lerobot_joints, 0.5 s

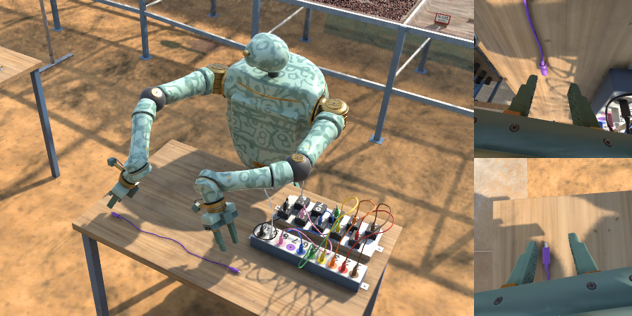R joints 110 21 -122 58 -126 99 88, 663 -312 56, 9 -49 -86, -98 -17 0, 44. L joints 97 7 -89 58 106 -130 -9, 647 143 75, 17 48 -86, -96 27 -4, 44. Torso joints 240. Base. Camera 1709 726 1341, -70 -38 -61, -50 87 4
{"right_j1.pos": 110.4, "right_j2.pos": 20.7, "right_j3.pos": -122.2, "right_j4.pos": 58.4, "right_j5.pos": -125.7, "right_j6.pos": 99.4, "right_j7.pos": 87.8, "right_grip.pos": 40, "left_j1.pos": 97.1, "left_j2.pos": 6.7, "left_j3.pos": -89.3, "left_j4.pos": 57.8, "left_j5.pos": 106.1, "left_j6.pos": -129.7, "left_j7.pos": -9.4, "left_grip.pos": 40, "t1.pos": 239.9, "forward.pos": 0.0, "left.pos": 0.0, "turn_left.pos": 0.0}

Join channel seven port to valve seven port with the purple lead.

{"right_j1.pos": 108.6, "right_j2.pos": 10.8, "right_j3.pos": -127.1, "right_j4.pos": 49.3, "right_j5.pos": -129.4, "right_j6.pos": 102.9, "right_j7.pos": 86.6, "right_grip.pos": 40, "left_j1.pos": 94.6, "left_j2.pos": 1.3, "left_j3.pos": -92.0, "left_j4.pos": 43.4, "left_j5.pos": 92.2, "left_j6.pos": -123.9, "left_j7.pos": -24.4, "left_grip.pos": 40, "t1.pos": 240.0, "forward.pos": -0.1, "left.pos": 0.0, "turn_left.pos": 0.0}
